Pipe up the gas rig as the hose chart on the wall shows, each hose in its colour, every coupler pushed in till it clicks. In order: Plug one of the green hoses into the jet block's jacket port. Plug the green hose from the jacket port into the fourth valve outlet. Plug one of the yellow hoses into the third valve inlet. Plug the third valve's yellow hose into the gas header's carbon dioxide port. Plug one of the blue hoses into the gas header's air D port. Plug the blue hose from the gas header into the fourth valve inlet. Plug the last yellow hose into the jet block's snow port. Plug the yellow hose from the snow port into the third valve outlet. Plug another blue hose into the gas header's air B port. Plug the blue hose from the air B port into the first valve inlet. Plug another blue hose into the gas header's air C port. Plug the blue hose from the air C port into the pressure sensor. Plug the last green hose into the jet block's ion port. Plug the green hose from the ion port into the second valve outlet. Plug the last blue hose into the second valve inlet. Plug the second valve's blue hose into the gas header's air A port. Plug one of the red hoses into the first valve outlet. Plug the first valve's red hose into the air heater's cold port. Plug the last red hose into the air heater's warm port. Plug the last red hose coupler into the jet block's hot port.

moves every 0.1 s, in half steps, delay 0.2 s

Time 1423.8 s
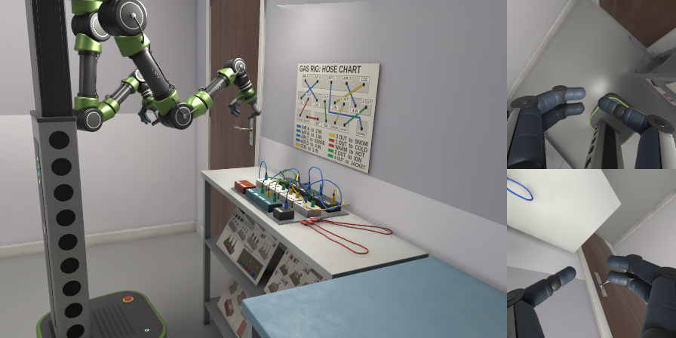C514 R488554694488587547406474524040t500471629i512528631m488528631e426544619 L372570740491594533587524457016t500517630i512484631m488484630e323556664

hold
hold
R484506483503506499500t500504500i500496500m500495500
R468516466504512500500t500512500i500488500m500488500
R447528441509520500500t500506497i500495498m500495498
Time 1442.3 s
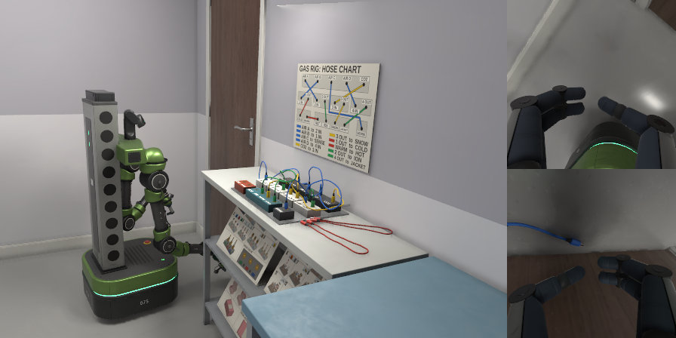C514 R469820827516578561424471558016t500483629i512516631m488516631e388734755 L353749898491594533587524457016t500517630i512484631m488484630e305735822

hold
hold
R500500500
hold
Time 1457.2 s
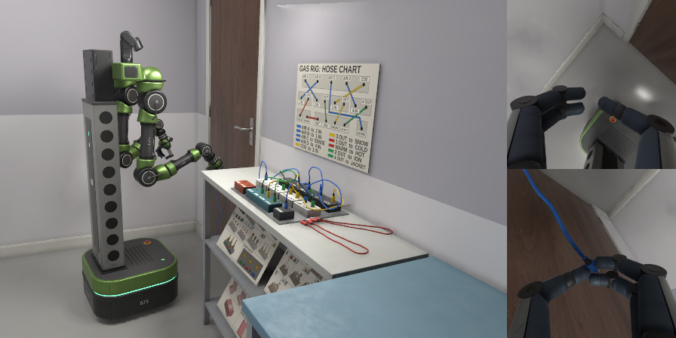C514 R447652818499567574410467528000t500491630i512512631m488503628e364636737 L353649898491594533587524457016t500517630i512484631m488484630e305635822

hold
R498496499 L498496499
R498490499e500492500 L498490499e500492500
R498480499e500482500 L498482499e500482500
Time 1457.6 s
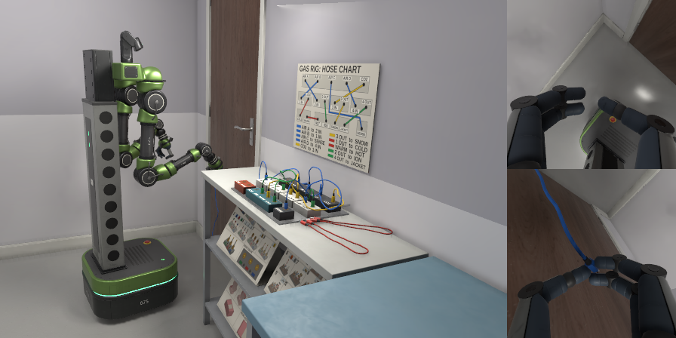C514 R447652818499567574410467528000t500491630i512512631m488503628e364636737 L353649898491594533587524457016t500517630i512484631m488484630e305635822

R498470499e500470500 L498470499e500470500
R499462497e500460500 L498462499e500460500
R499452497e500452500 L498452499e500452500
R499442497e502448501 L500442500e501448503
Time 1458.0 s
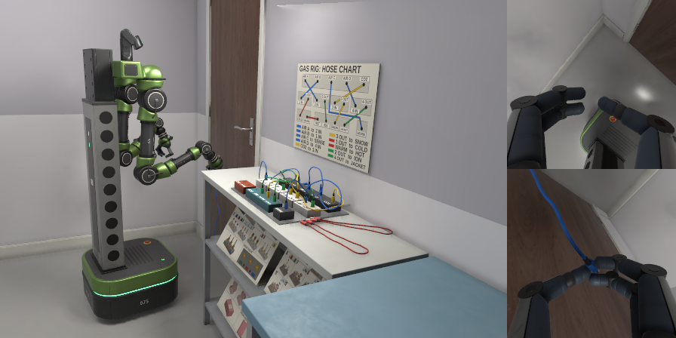C514 R447649818499567574410467528000t500490630i512512631m488503628e364633737 L353646898491594533587524457016t500517630i512484631m488484630e305633823

R498432499e504446502 L500434500e504446506
R500434500e504446502 L499434497e504446506
R500436500e504446502 L499436497e503446504
R500440500e502446501 L498440499e501446503
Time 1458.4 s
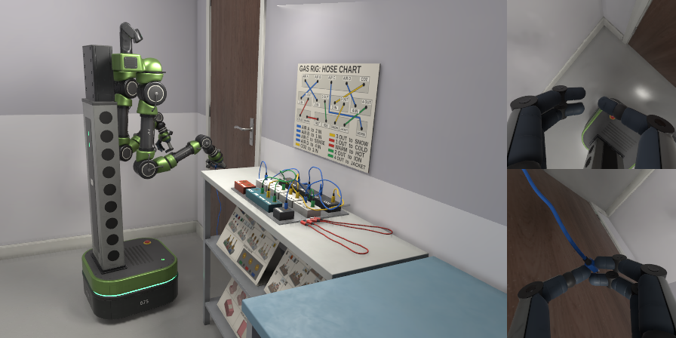C514 R447639818499567574410467528000t500490630i512512631m488503628e364625737 L353637898491594533587524457016t500517630i512484631m488484630e305625823

R498442499e500446500 L498442499e501446503
R498446499e500446500 L498446499e500446500
R498444499e500446500 L498446499e500446500
R498446499e500446500 L498446499e500446500
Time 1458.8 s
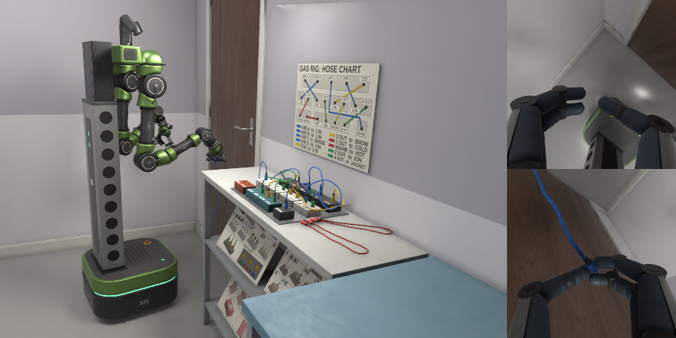C514 R447629818499567574410467528000t500490630i512512631m488503628e364614737 L353626898491594533587524457016t500517630i512484631m488484630e305614824

R498442499e500446500 L498444499e500446500
R498444499e500446500 L498444499e500446500
R498446499e500446500 L498446499e500446500
R498448499e500446500 L498446499e500446500
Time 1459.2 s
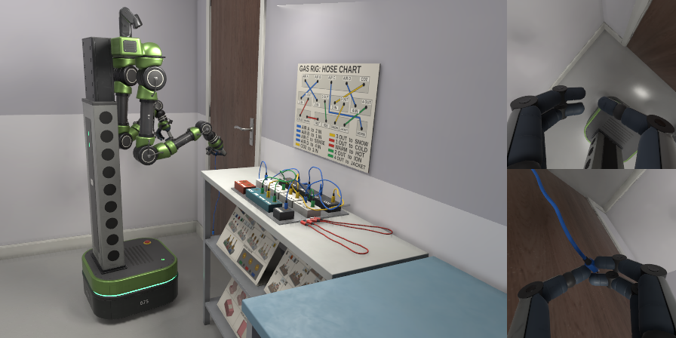C514 R447620818499567574410467528000t500490630i512512631m488503628e364605737 L353617898491594533587524457016t500517630i512484631m488484630e305605824

R498444499e500446500 L498444499e500446500
R499444497e500446500 L499444497e500446500
R499444497e500446500 L499446497e500446500
R499446497e500446500 L498448499e500446500
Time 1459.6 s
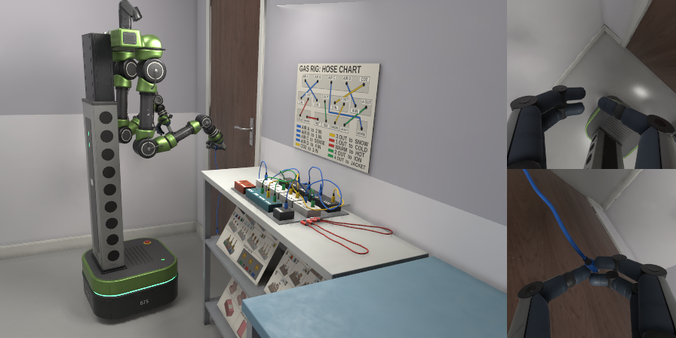C514 R447612818499567574410467528000t500490630i512512631m488503628e364599737 L353609898491594533587524457016t500517630i512484631m488484630e305599823

R498444499e500446500 L498444499e500446500
R498446499e500446500 L498446499e500446500
R498446499e500446500 L498446499e500446500
R498446499e500446500 L498446499e500446500
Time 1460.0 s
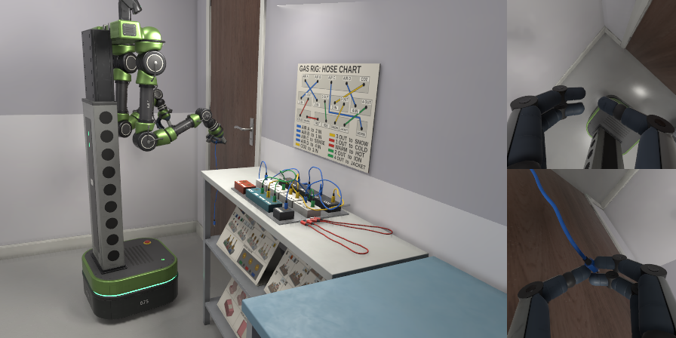C514 R447603818499567574410467528000t500490630i512512631m488503628e364590737 L353600898491594533587524457016t500517630i512484631m488484630e305590823

R498444499e500446500 L498446499e500446500
R498444499e500446500 L498444499e500446500
R498444499e500446500 L499444497e500446500
R498446499e500446500 L499444497e500446500
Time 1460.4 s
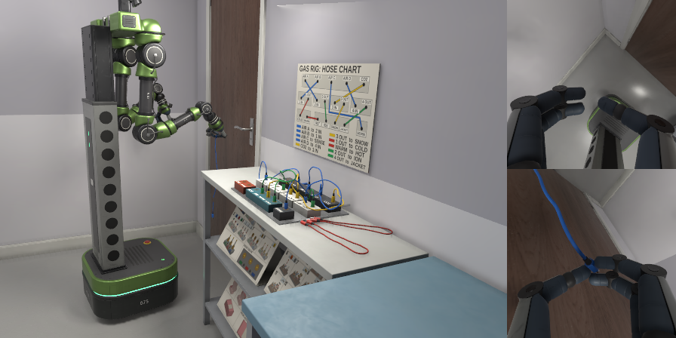C514 R447595818499567574410467528000t500490630i512512631m488503628e364581737 L353592898491594533587524457016t500517630i512484631m488484630e305581823

R498446499e500446500 L499446497e500446500
R498446499e500446500 L498446499e500446500
R499446497e500446500 L498446499e500446500
R499444497e500446500 L498446499e500446500
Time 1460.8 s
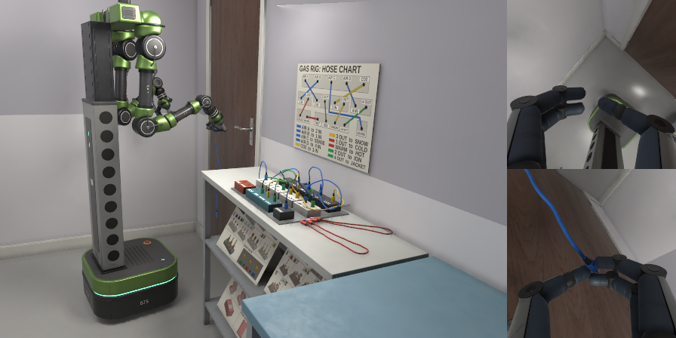C514 R447585819499567574410467528000t500490630i512512631m488503628e364570737 L353582898491594533587524457016t500517630i512484631m488484630e305570823

R499448497e498446499 L498448499e499446497
R498454499e496446498 L498454499e496444494
R498464499e496452498 L498464499e496450494
R498474499e496466498 L498474499e496464494
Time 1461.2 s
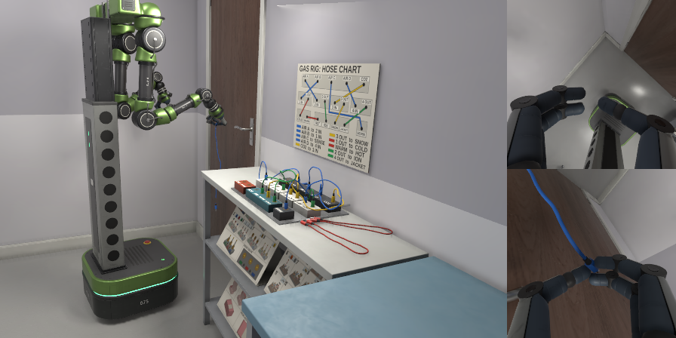C514 R447577818499567574410467528000t500490630i512512631m488503628e364564737 L353574898491594533587524457016t500517630i512484631m488484630e305563823

R496484498
hold
hold
hold
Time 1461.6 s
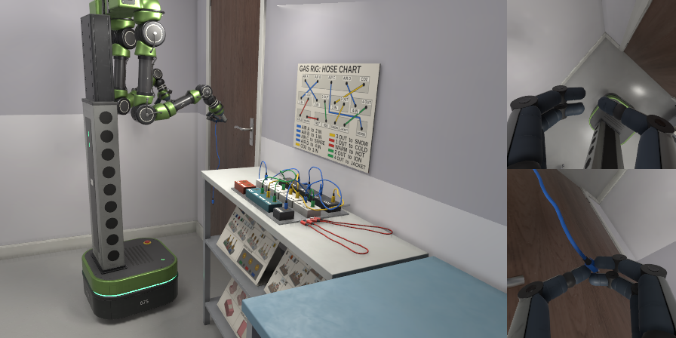C514 R447573818499567574410467528000t500490630i512512631m488503628e364557737 L353570898491594533587524457016t500517630i512484631m488484630e305557822

hold
hold
B495498502
B485494506
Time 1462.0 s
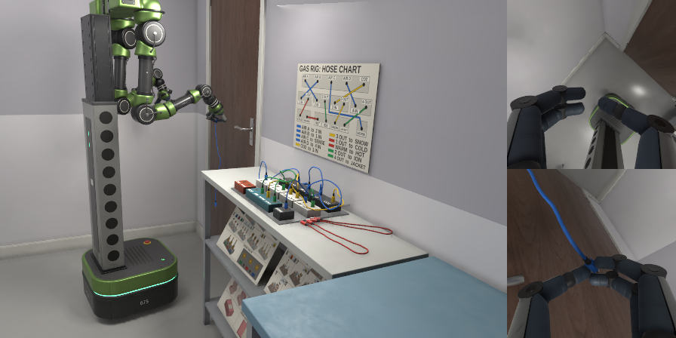C514 R447573818499567574410467528000t500490630i512512631m488503628e364557737 L353570898491594533587524457016t500517630i512484631m488484630e305557823

L496496495 B473488512
B461483517
B451479521
B444476524
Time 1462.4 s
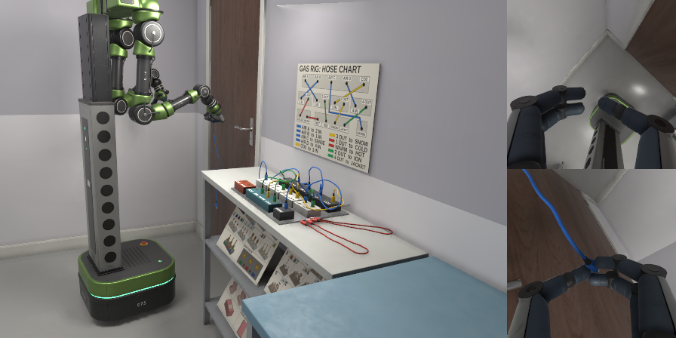C514 R441573814496567574409467525000t500490630i512512631m488503628e359557728 L344571891489594533588524460016t500517630i512484631m488484630e297556812

B441474526
B440474527
B442475526
B447477523
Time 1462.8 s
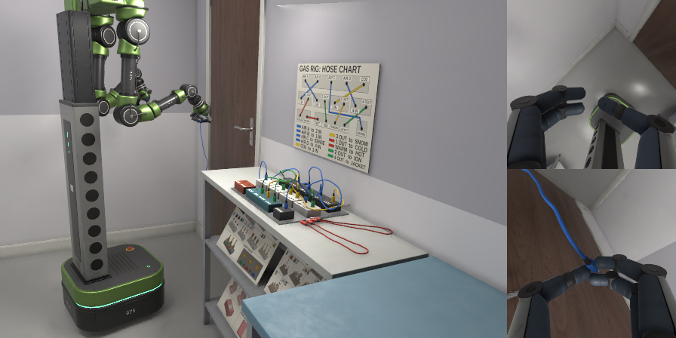C514 R425573800492567574407467519000t500490630i512512631m488503628e351557714 L323570871488594532591524465016t500517630i512484631m488484630e285556794

B455480520
R502500501 B464484516
B475490511
B488495505
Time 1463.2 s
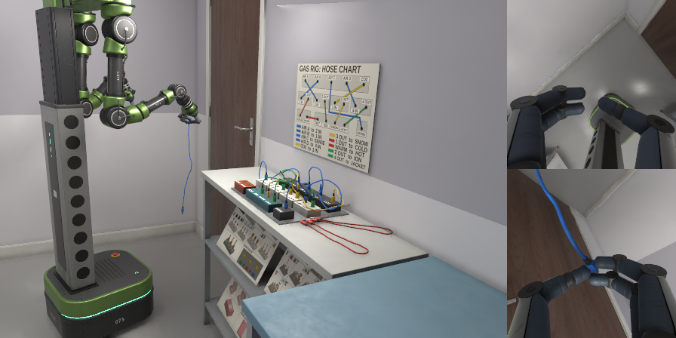C514 R410573786487567573406467513000t500490630i512512631m488503628e342557693 L304570849486594532593524472016t500517630i512484631m488484630e269557768

hold
hold
hold
hold
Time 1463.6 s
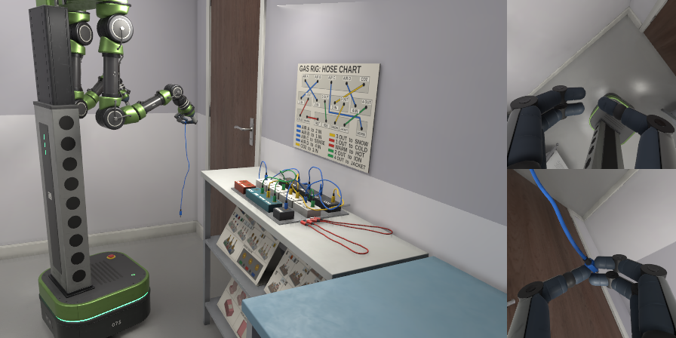C514 R409573784486567573406467512000t500490630i512512631m488503628e341557690 L302570847485594532593524473016t500517630i512484631m488484630e267557764

hold
hold
hold
R505482507
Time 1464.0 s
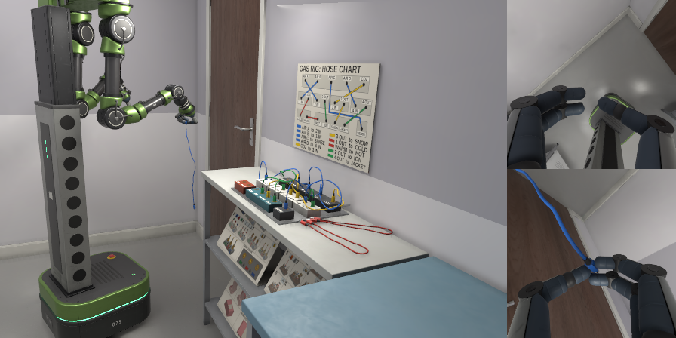C514 R409573785486567573406467512000t500490630i512512631m488503628e340557690 L302570847485594531593524473016t500517630i512484631m488484630e267556764

R511460514502498501500
R519434521504498500500
R523416525506496501500
R524406528506496501500
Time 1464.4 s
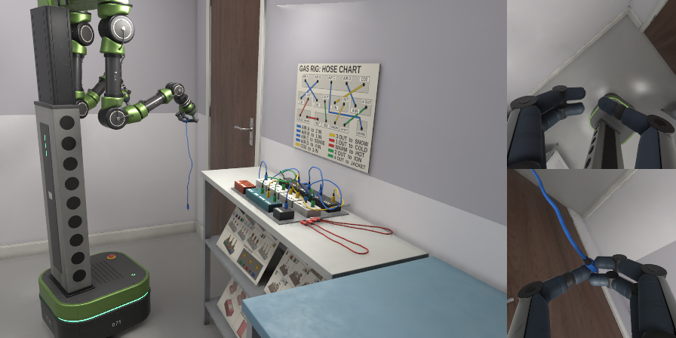C514 R410570786486566573406467511000t500490630i512512631m488503628e342557691 L302570847485594531593524473016t500517630i512484631m488484630e267557765

R525402531506496501500
R525402531506496501500
R527402532506496501500
R526402533506496501500
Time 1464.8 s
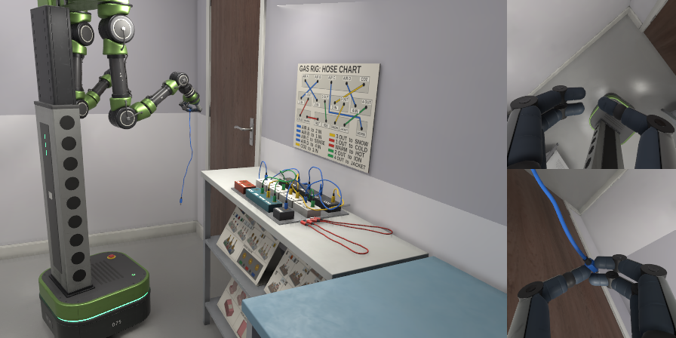C514 R414553792484563576406466508000t500490630i512512631m488503628e353557702 L302570847485594531593524473016t500517630i512484631m488484630e267557765

R526402533506496501500
R525402535508496502500
R525402535508496502500
R525404535506496501500t500504498i500492495
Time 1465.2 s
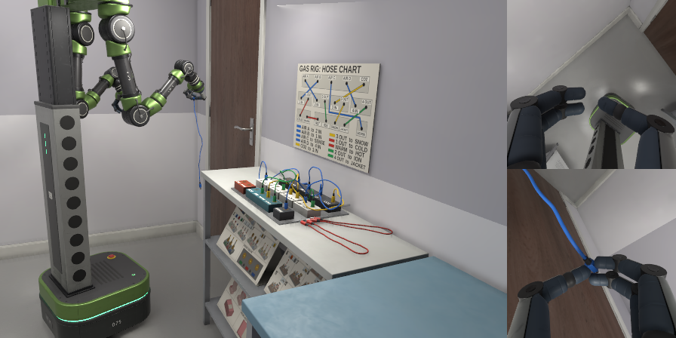C514 R418539797482561577406465505000t500490630i512512631m488503628e362556710 L302570847485594531593524473016t500517630i512484631m488484630e267557764

R526404538506496501500
R526404538506496501500
R525404540508496502500
R525404540
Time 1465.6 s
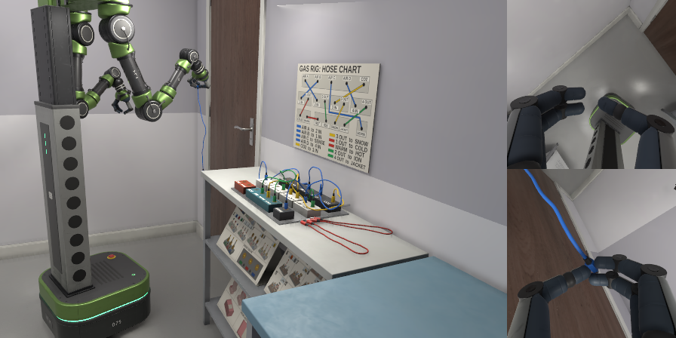C514 R423523803480558579406465502000t500491630i512512631m488503628e374551721 L302570847485594531593524473016t500517630i512484631m488484630e267557764

R525404540507498499500
R524404541507498499500
R524406541509498500500
R524406541508498502500
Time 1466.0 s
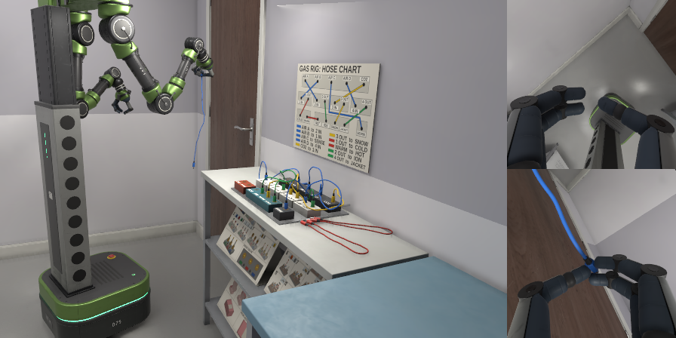C514 R428506811478554581407464498000t500491630i512512631m488503628e388541733 L302570847485594531593524473016t500517630i512484631m488484630e267556764

R524406541508498502500
R526406542506498501500
R524410541506498501500
R519422537506498501500
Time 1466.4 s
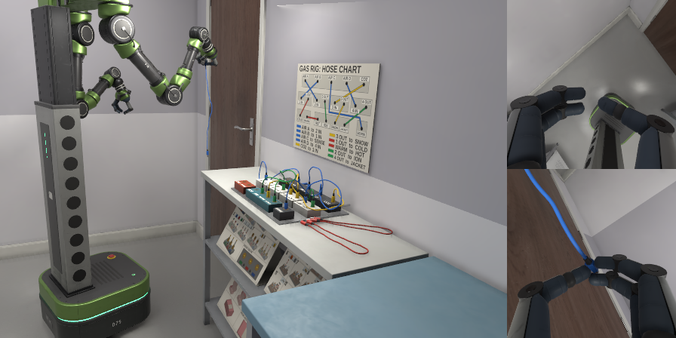C514 R431493818476551583407463496000t500491630i512512631m488503628e395533740 L302570847485594531593524473016t500517630i512484631m488484630e267556764

R515438528
R508462515
R504480506503500499500
hold
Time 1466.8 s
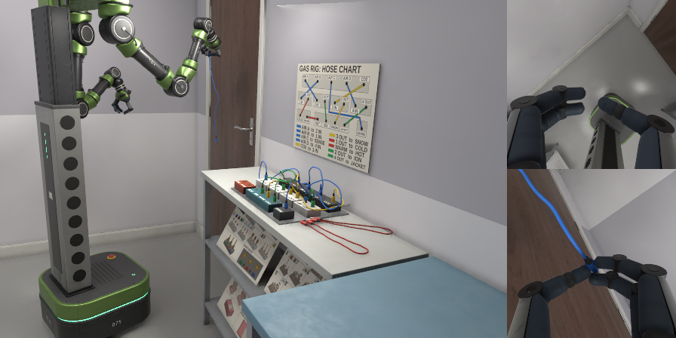C514 R435481824475549584407463494000t500491630i512512631m488503628e402523747 L302570847485594531593524473016t500517630i512484631m488484630e267556764

R498496499
hold
hold
hold
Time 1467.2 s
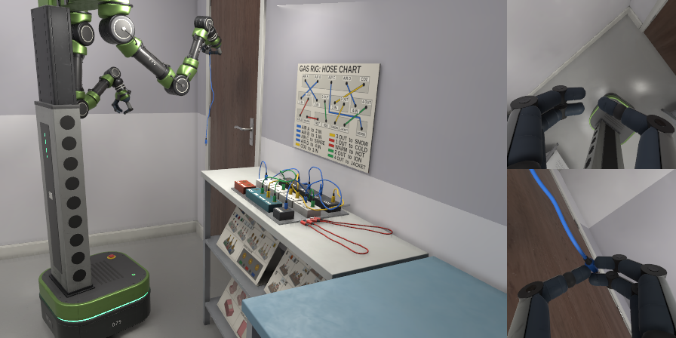C514 R435479824475548584407463493000t500491630i512512631m488503628e403521748 L302570847485594531593524473016t500517630i512484631m488484630e267556764

hold
R497498496
hold
hold
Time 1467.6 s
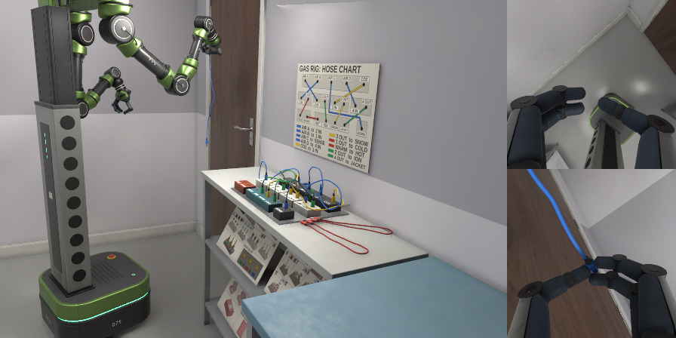C514 R435479824475548584407463494000t500491630i512512631m488503628e403521748 L302570847485594531593524473016t500517630i512484631m488484630e267556764

R497498496
B499496500
B497489500
B494480500
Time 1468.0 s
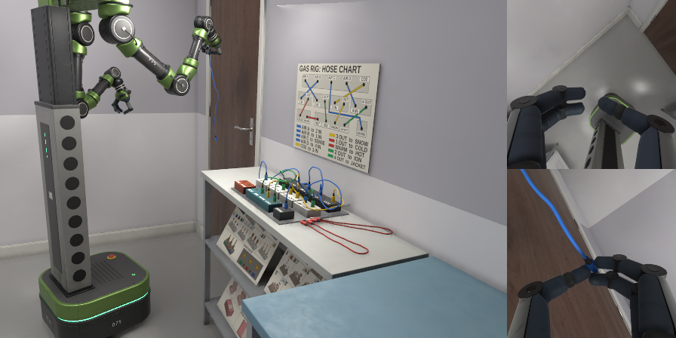C514 R435479824475548584407463494000t500491630i512512631m488503628e403522748 L302570847485594531593524473016t500517630i512484631m488484630e268556764

B492471501
B489463501
B487456501
B484450500
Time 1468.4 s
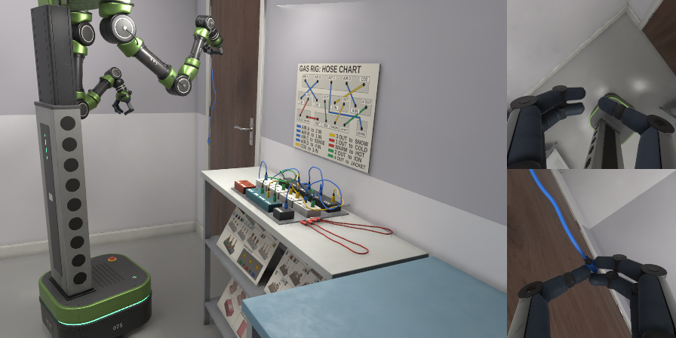C514 R439479817475548584407463493000t500491630i512512631m488503628e406522741 L306570839485594531593524473016t500517630i512484631m488484630e271556757

B483444500
B482440501
B481436501
B480432501
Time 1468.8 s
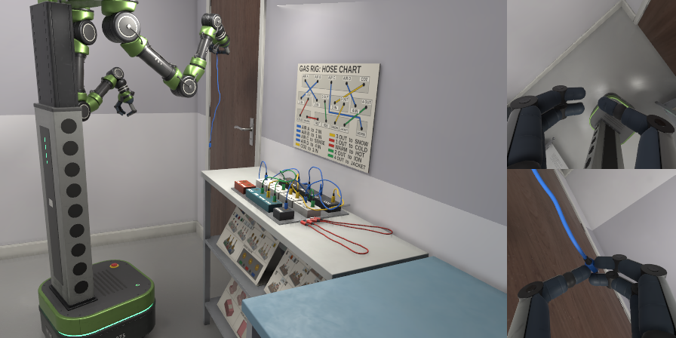C514 R449479796475548584407463493000t500491630i512512631m488503628e416522722 L316570819485594531593524473016t500517630i512484631m488484630e280556738

B479430501
B478429501
B478430501
B479431501
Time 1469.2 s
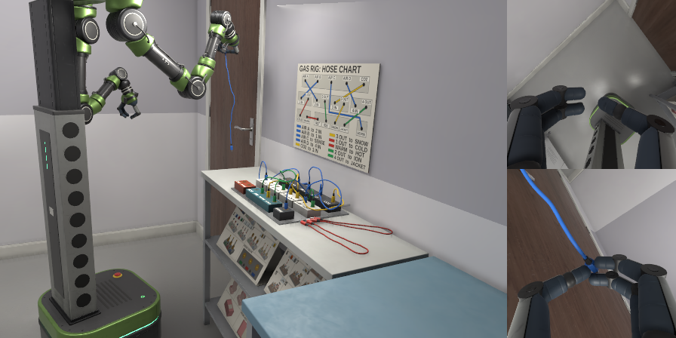C514 R463479770475548584407463493000t500491630i512512631m488503628e429522697 L329570792485594531593524473016t500517630i512484631m488484630e294556713

B480434501
B481437501
B483441501
B484446500
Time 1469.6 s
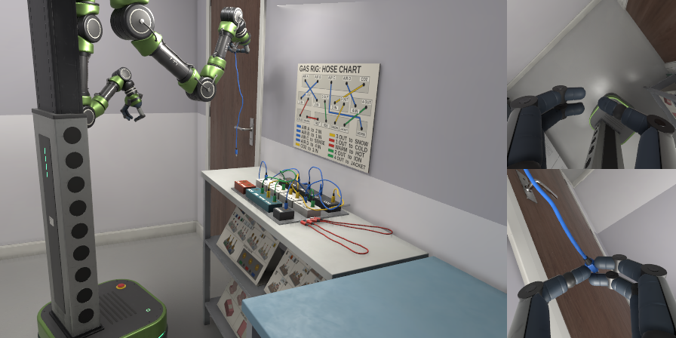C514 R476479744474548584407463493000t500491630i512512631m488503628e442522671 L343570766485594531593524474016t500517630i512484631m488484630e307556686

B486452500
B488459501
B490467501
B492475500
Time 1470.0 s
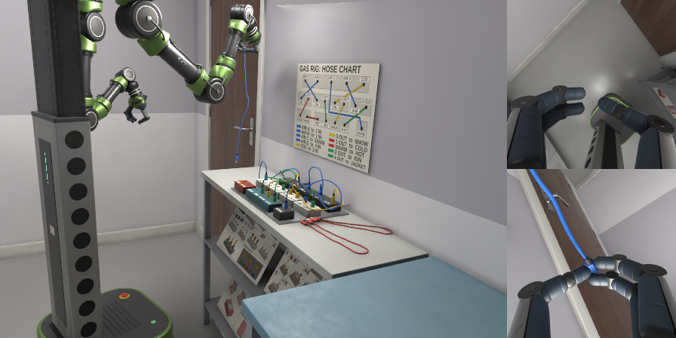C514 R487479723474548584407463492000t500491630i512512631m488503628e453522650 L353570745484594531593524474016t500517630i512484631m488484630e318557665

B495483500
B497492500
hold
hold
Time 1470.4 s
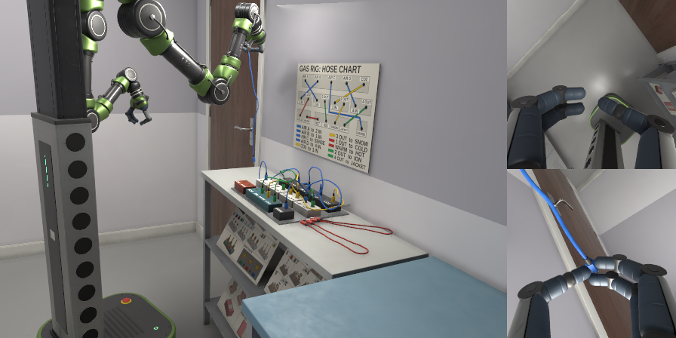C514 R491479715474548584407463492000t500491630i512512631m488503628e459522640 L358570736484594531593524474016t500517630i512484631m488484630e324557654

hold
hold
Rt500504497m500501501
hold
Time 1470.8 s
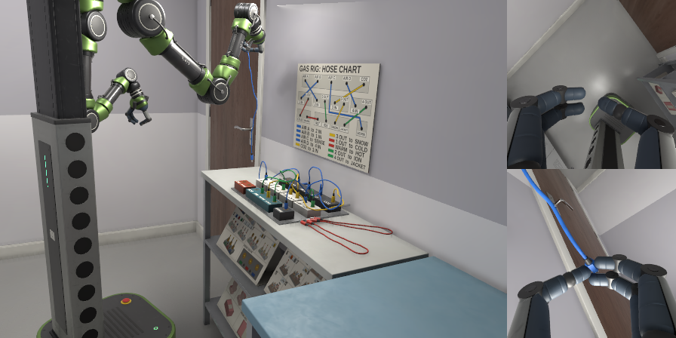C514 R490479716474548584407463493000t500491630i512512631m488503628e459522639 L357570737485594531593524474016t500517630i512484631m488484630e324556654

hold
Rt500505498i500491495m500500501
Rt500506497i500490494m500499500
Rt500505498i500491495
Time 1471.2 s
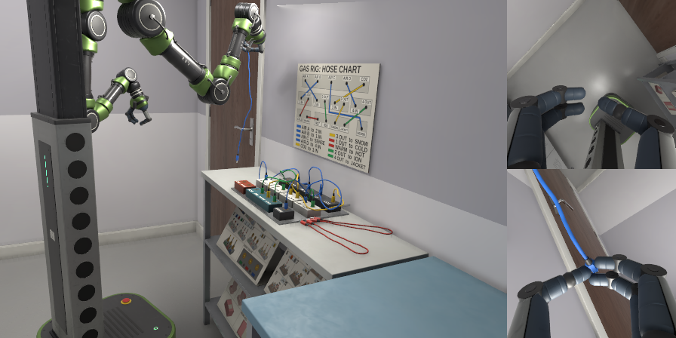C514 R491479715474548584407463492000t500491629i512512631m488503628e459522639 L357570737485594531593524474016t500517630i512484631m488484630e324556654

Rt500505497i500490494
Rt500506497
Ri500489494
Rm500499499
